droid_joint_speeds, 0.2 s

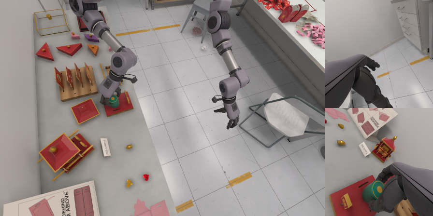R joints -41 29 117 -16 -79 96, 203 -478 873, -6 -2 -100, 26 -97 0, 53, tips 15 12 125, 23 80 126, 5 80 126, -12 42 60, -27 39 55. L joints 31 -16 45 155 41 -162, 609 -14 814, 0 0 -100, -100 0 0, 96, tips 15 12 123, 26 -105 124, 5 -106 125, -16 -106 122, -40 -102 103. Torso joints 568. Base. Camera 609 -538 1570, -29 32 -90, 58 81 10

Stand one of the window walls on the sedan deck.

[-0.19, 0.38, 0.44, 0.24, -0.34, 0.20, 0.29, 0.000, -0.015, 0.000, 0.003, 0.029, 0.000, 0.000, 0.026, 0.000, 0.000, -0.003, 0.018, 0.000, -0.005, 0.017, 0.00, 0.00, 0.01, 0.00, 0.00, -0.01, 0.00, 0.000, 0.000, 0.000, 0.000, 0.000, 0.000, 0.000, 0.000, 0.000, 0.000, 0.000, 0.000, 0.000, 0.000, 0.000, 0.000, 0.000, 0.000, 0.00]
